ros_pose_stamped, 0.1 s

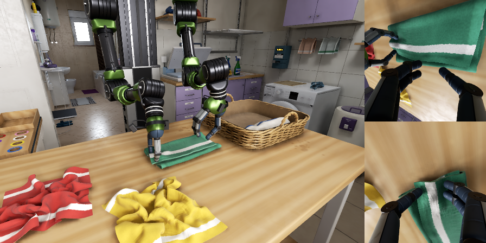R 562 -184 905, -3 -2 -100, -97 23 3, 41, tips 0 -14 145, 12 45 146, -12 44 146. L 593 -9 965, -6 -47 -88, 13 87 -48, 34, tips 0 37 146, 12 -15 147, -12 -14 147. Base. Camera 1112 -398 1263, -80 47 -36, 51 86 0
right_pose: {position: {x: 0.5616, y: -0.1841, z: 0.9049}, orientation: {x: 0.620, y: -0.784, z: -0.002, w: 0.020}}
right_gripper: {position: 0.0414}
right_thumb: {thumb_x: 0.0000, thumb_y: -0.0140, thumb_z: 0.1453}
right_index: {index_x: 0.0115, index_y: 0.0448, index_z: 0.1463}
right_middle: {middle_x: -0.0115, middle_y: 0.0442, middle_z: 0.1462}
left_pose: {position: {x: 0.5926, y: -0.0091, z: 0.9654}, orientation: {x: -0.069, y: -0.967, z: 0.245, w: 0.016}}
left_gripper: {position: 0.0343}
left_thumb: {thumb_x: 0.0000, thumb_y: 0.0367, thumb_z: 0.1455}
left_index: {index_x: 0.0115, index_y: -0.0149, index_z: 0.1466}
left_middle: {middle_x: -0.0115, middle_y: -0.0144, middle_z: 0.1467}
base: {forward: 0.0000, left: 0.0000, turn_left: 0.000}

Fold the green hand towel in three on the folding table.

right_pose: {position: {x: 0.5458, y: -0.1873, z: 0.9042}, orientation: {x: 0.596, y: -0.803, z: 0.002, w: 0.019}}
right_gripper: {position: 0.0433}
right_thumb: {thumb_x: 0.0000, thumb_y: -0.0138, thumb_z: 0.1459}
right_index: {index_x: 0.0115, index_y: 0.0464, index_z: 0.1463}
right_middle: {middle_x: -0.0115, middle_y: 0.0459, middle_z: 0.1463}
left_pose: {position: {x: 0.5927, y: -0.0092, z: 0.9654}, orientation: {x: -0.069, y: -0.967, z: 0.245, w: 0.016}}
left_gripper: {position: 0.0345}
left_thumb: {thumb_x: 0.0000, thumb_y: 0.0365, thumb_z: 0.1454}
left_index: {index_x: 0.0115, index_y: -0.0153, index_z: 0.1470}
left_middle: {middle_x: -0.0115, middle_y: -0.0147, middle_z: 0.1468}
base: {forward: 0.0000, left: -0.0001, turn_left: 0.000}
